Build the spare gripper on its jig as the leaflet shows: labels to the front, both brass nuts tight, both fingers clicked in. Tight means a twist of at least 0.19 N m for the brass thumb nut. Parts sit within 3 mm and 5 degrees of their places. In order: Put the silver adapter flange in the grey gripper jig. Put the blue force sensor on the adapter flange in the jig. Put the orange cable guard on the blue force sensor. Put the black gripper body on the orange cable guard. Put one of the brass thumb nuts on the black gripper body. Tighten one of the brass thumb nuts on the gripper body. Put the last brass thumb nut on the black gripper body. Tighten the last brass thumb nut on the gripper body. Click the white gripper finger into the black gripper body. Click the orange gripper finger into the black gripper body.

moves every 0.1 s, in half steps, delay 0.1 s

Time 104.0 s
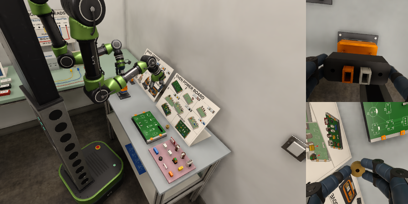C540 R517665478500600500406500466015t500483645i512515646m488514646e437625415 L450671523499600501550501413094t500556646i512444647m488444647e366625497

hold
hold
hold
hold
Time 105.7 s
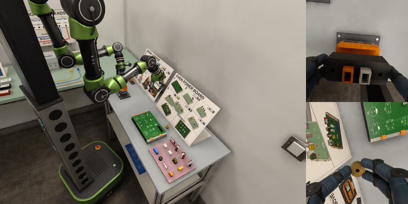C540 R517665478500600500406500466015t500483645i512515646m488514646e437625415 L450676524498600501549501413094t500556646i512444647m488444647e367624497

L498508498
L498506498
hold
hold
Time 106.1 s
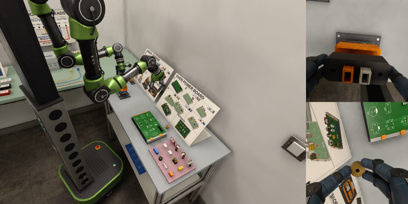C540 R517665478500600500406500466015t500483645i512515646m488514646e437625415 L450677524498600501549501413094t500556646i512444647m488444647e367624497

hold
L498508498
L498520498
L498538498
L498548500
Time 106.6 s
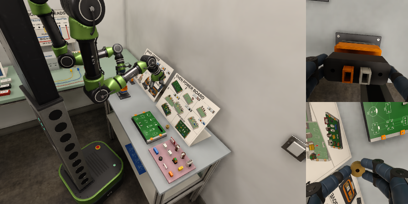C540 R517665478500600500406500466015t500483645i512515646m488514646e437625415 L450679524498600501549501413094t500556646i512444647m488444647e367624497

L498542500
L498530500t500486501i500511501m500512501
Lt500495500i500504500m500504500
Lt500501500i500499500m500499500
